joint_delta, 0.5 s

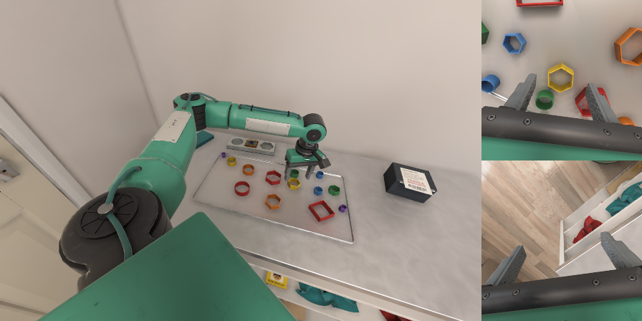R joints 146 80 -125 117 -73 104 -144, 430 -445 265, 0 0 -100, 0 100 0, 110. L joints 89 51 -94 103 88 -86 108, 582 266 67, 0 1 -100, -82 57 1, 72. Torso joints 553. Base. Head 48 41. Camera 111 62 552, 51 56 -65, 74 -67 0

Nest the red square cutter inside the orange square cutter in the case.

R501500501500501501500500 L497387497532492502733500 B500500500 E500500
